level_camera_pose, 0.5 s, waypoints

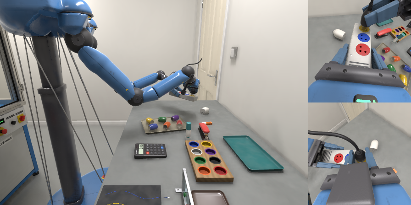R 262 267 1093, 34 61 71, 87 8 -49, 34. L 188 314 1158, 63 52 -58, -62 -11 -77, 66. Base. Camera 461, 0 31 95, 100 1 0
R565567523534561571587508451034 L547579539563552442438489423066 B500500500

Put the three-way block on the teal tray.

R565570523534561572586511449025 L547578539564549441438489423056
